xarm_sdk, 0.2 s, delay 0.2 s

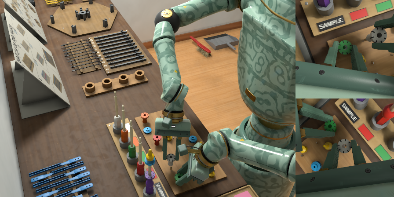R 522 106 829, 23 45 -86, 89 -45 0, 29. L 520 176 804, 43 -27 -86, -52 -85 1, 29. Base. Camera 864 734 1706, -29 -69 -66, -92 38 0
right.set_servo_cartesian([522.1, 105.6, 829.2, -179.9, -30.2, 63.2])
right.set_gripper_position(221)
left.set_servo_cartesian([519.7, 175.6, 803.6, 179.6, -30.3, -31.4])
left.set_gripper_position(222)
base.move(0.0, 0.0, 0.0)

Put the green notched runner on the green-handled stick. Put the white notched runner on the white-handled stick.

right.set_servo_cartesian([536.9, 61.9, 877.4, -179.9, -29.8, 49.2])
right.set_gripper_position(0)
left.set_servo_cartesian([519.4, 175.7, 814.4, 179.7, -30.3, -31.4])
left.set_gripper_position(2)
base.move(0.0, 0.2, 0.0)
